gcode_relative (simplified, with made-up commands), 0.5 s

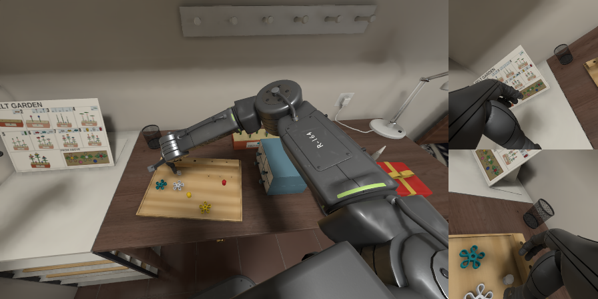R 568 26 99, 0 -1 -100, 97 26 -1, 50, tips 13 8 105, 20 70 105, 5 71 105, -8 34 56, -18 33 50. L 459 337 353, 0 0 -100, -100 0 0, 81, tips 13 10 103, 18 -89 104, 3 -90 105, -11 -90 102, -24 -88 86. Base. Head -21 46. Camera 129 -27 598, 65 -25 -72, -35 -93 0

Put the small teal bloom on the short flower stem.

T1 G91 G1 X-10.5 Y45.9 Z-32.4 A-0.1 B0.1 C-0.4 S50.4
T2 G91 G1 X0.0 Y0.3 Z-0.1
